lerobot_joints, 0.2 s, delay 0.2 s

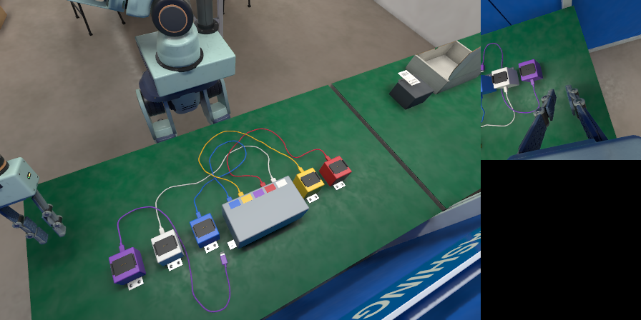R joints 103 65 71 95 122 -51 -19, 403 -458 167, 37 -1 -93, -1 -100 0, 27. Torso joints 411. Base. Camera 720 -159 764, -43 26 -86, 45 89 5
{"j1.pos": 102.9, "j2.pos": 65.1, "j3.pos": 71.4, "j4.pos": 94.7, "j5.pos": 121.9, "j6.pos": -50.7, "j7.pos": -19.4, "grip.pos": 19, "t1.pos": 410.9, "forward.pos": 0.0, "left.pos": 0.0, "turn_left.pos": 0.0}

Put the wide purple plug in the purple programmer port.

{"j1.pos": 101.4, "j2.pos": 64.7, "j3.pos": 71.1, "j4.pos": 96.4, "j5.pos": 121.3, "j6.pos": -49.6, "j7.pos": -17.8, "grip.pos": 19, "t1.pos": 410.9, "forward.pos": 0.0, "left.pos": -0.2, "turn_left.pos": 0.0}
